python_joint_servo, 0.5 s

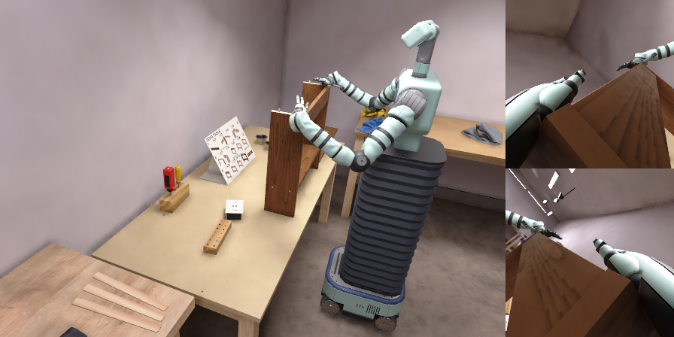R joints 22 39 5 98 134 -79 -33, 460 -213 1234, 28 71 -65, 22 61 76, 25, tips 47 87 63, 23 121 81, 4 129 86. L joints 25 36 8 93 136 -89 -30, 468 221 1234, 24 -71 -66, -20 63 -75, 25, tips 47 -87 62, 23 -120 81, 3 -129 86. Torso joints 431. Base. Camera 145 1764 1787, 29 -83 -47, -94 -35 4
right.servo_j([0.378, 0.676, 0.086, 1.719, 2.345, -1.377, -0.578])
right.gripper.move(0.025)
right.move_thumb(0.047, 0.087, 0.063)
right.move_index(0.023, 0.121, 0.081)
right.move_middle(0.004, 0.129, 0.086)
left.servo_j([0.440, 0.622, 0.137, 1.624, 2.379, -1.549, -0.528])
left.gripper.move(0.025)
left.move_thumb(0.047, -0.087, 0.062)
left.move_index(0.023, -0.120, 0.081)
left.move_middle(0.003, -0.129, 0.086)
torso.move(0.431)
base.move(0.000, 0.000, 0.000)

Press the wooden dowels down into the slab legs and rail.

right.servo_j([0.360, 0.621, 0.094, 1.687, 2.354, -1.376, -0.637])
right.gripper.move(0.024)
right.move_thumb(0.047, 0.088, 0.063)
right.move_index(0.023, 0.122, 0.080)
left.servo_j([0.420, 0.564, 0.150, 1.600, 2.376, -1.536, -0.585])
left.move_thumb(0.046, -0.088, 0.063)
torso.move(0.429)
